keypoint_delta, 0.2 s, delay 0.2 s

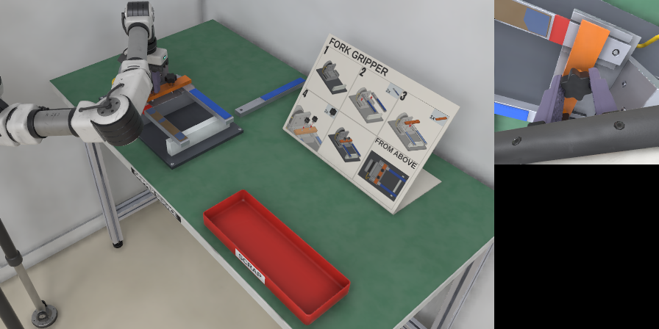R -275 851 1245, 0 100 0, -96 0 29, 31. Base. Camera 949, 0 68 73, 100 0 0

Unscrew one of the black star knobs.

R500500500512500498488500502 B500500500
